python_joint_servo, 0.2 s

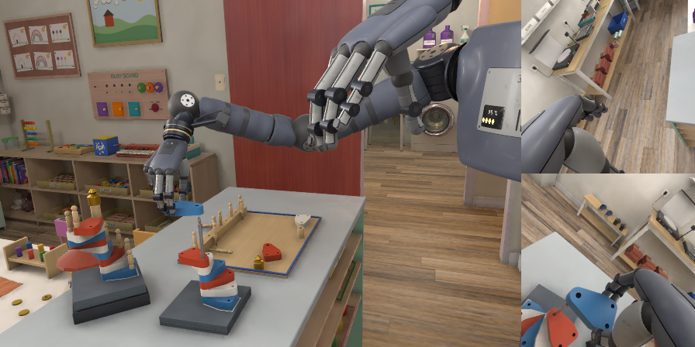R joints 59 30 -21 56 65 -86 -51, 677 -310 255, 1 0 -100, 60 80 0, 43, tips 16 18 124, 24 77 125, 7 76 125, -10 43 56, -22 42 51. L joints 97 47 -67 114 72 -98 61, 520 178 465, 0 0 -100, -100 0 0, 96, tips 15 12 123, 21 -106 124, 4 -106 125, -13 -107 122, -28 -104 102. Torso joints 794. Base. Camera 760 546 541, -30 -92 -26, -95 32 -5
right.servo_j([1.028, 0.522, -0.363, 0.977, 1.131, -1.507, -0.885])
right.gripper.move(0.043)
right.move_thumb(0.016, 0.018, 0.124)
right.move_index(0.024, 0.077, 0.125)
right.move_middle(0.007, 0.076, 0.125)
right.move_ring(-0.010, 0.043, 0.056)
right.move_little(-0.022, 0.042, 0.051)
left.servo_j([1.695, 0.821, -1.167, 1.982, 1.254, -1.712, 1.068])
left.gripper.move(0.096)
left.move_thumb(0.015, 0.012, 0.123)
left.move_index(0.021, -0.106, 0.124)
left.move_middle(0.004, -0.106, 0.125)
left.move_ring(-0.013, -0.107, 0.122)
left.move_little(-0.028, -0.104, 0.102)
torso.move(0.794)
base.move(0.000, 0.000, 0.000)

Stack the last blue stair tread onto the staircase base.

right.servo_j([1.010, 0.525, -0.360, 0.980, 1.131, -1.494, -0.890])
right.gripper.move(0.029)
right.move_thumb(0.020, 0.061, 0.108)
right.move_index(0.022, 0.054, 0.119)
right.move_middle(0.006, 0.054, 0.118)
right.move_little(-0.021, 0.042, 0.051)
left.servo_j([1.695, 0.820, -1.167, 1.982, 1.254, -1.713, 1.069])
